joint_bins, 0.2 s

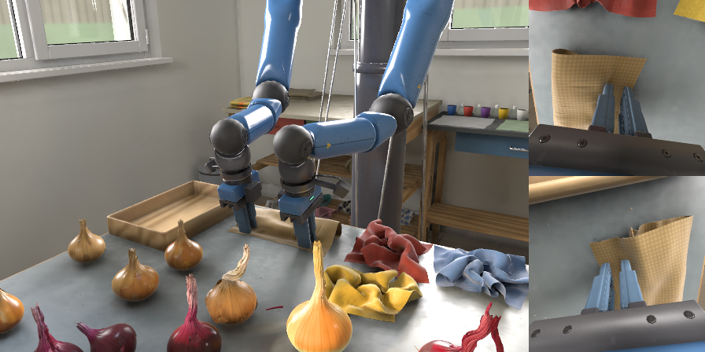R joints -20 28 64 4 -103 -72, 520 -37 19, -22 -1 -98, -98 -5 22, 14. L joints -11 22 73 3 -108 -75, 509 116 20, -23 -1 -97, 97 5 -23, 12. Torso joints 656. Base. Camera 1262 589 452, -75 -58 -31, -60 80 -3

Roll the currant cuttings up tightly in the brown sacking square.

128 131 119 128 133 127 37 128 130 119 128 132 127 34 128 128 128 128
